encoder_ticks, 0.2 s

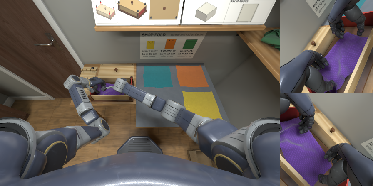R joints -21 41 -48 56 1 -62 53, 517 149 59, 0 0 -100, 97 25 0, 45, tips 15 16 124, 21 76 125, 4 77 125, -13 77 121, -27 79 109. L joints 2 23 33 76 21 -80 -66, 518 301 61, 0 -1 -100, -86 51 0, 45, tips 15 -17 124, 21 -77 125, 4 -77 125, -12 -78 122, -27 -79 109. Torso joints 661. Base. Head 0 60. Camera 100 2 725, 50 0 -87, 0 -100 0
1807,2518,1506,2681,2054,1345,2647,45,15,16,124,21,76,125,4,77,125,-13,77,121,-27,79,109,2067,2310,2427,2917,2291,1136,1295,45,15,-17,124,21,-77,125,4,-77,125,-12,-78,122,-27,-79,109,661,0,0,2048,2049,2731

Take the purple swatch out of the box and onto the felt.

1801,2511,1505,2656,2044,1373,2659,45,15,16,124,21,77,126,4,77,125,-13,77,121,-27,79,109,2070,2299,2429,2898,2300,1160,1278,45,15,-17,124,21,-77,125,4,-77,125,-13,-78,122,-27,-79,109,661,0,0,2048,2048,2731
